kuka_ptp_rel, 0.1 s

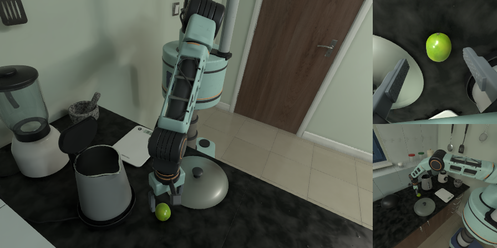R joints -31 78 -15 56 19 48 132, 676 286 88, 0 0 -100, 88 -47 0, 77. Torso joints 376. Camera 990 486 662, -72 -36 -60, -50 86 8

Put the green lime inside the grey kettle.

PTP_REL {A1 0.06, A2 0.11, A3 0.00, A4 -0.03, A5 0.03, A6 -0.09, A7 0.01}
